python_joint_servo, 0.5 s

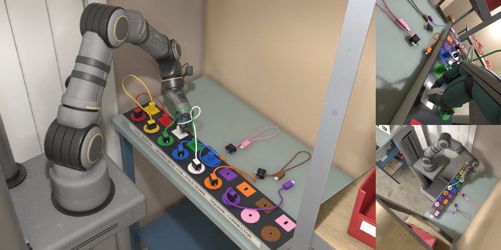R joints -32 35 -8 101 -23 74 132, 406 72 915, -16 2 -99, -16 -99 1, 0, tips 11 31 104, 17 49 105, 5 37 53. Torso joints 583. Base. Camera -251 -778 1838, 48 59 -65, 78 -62 1
arm.servo_j([-0.551, 0.611, -0.146, 1.761, -0.394, 1.292, 2.298])
arm.gripper.move(0.000)
arm.move_thumb(0.011, 0.031, 0.104)
arm.move_index(0.017, 0.049, 0.105)
arm.move_middle(0.005, 0.037, 0.053)
torso.move(0.583)
base.move(0.000, 0.000, 0.000)

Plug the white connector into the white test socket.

arm.servo_j([-0.550, 0.607, -0.147, 1.764, -0.394, 1.292, 2.294])
arm.gripper.move(0.022)
arm.move_thumb(0.013, 0.016, 0.104)
arm.move_index(0.012, 0.063, 0.105)
arm.move_middle(0.005, 0.037, 0.064)
